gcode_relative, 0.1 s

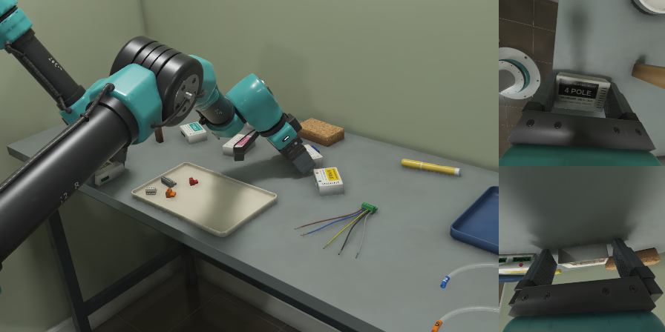R 892 -136 801, 42 -28 -86, 54 84 -1, 94. L 632 230 801, 2 34 -94, 100 -6 0, 75. Camera -93 -788 1405, 69 56 -46, 59 -80 -8

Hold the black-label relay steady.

T2 G91 G1 X0.0 Y0.0 Z0.0 A0.0 B0.0 C0.0 S64.7
